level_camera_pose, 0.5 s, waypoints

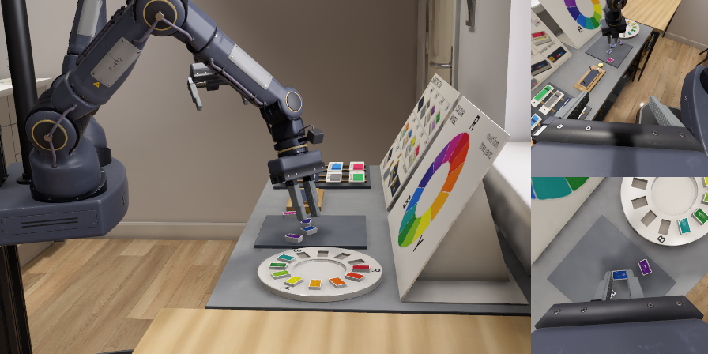R 70 402 1254, 20 94 -26, -78 0 -63, 26. L -117 220 1619, 27 68 -69, -95 5 -32, 110. Camera 453, -1 25 97, 100 4 0
R518601563520594474422500437026 L471555655527568431405505468110

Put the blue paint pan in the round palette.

R518606563520594474422500437042
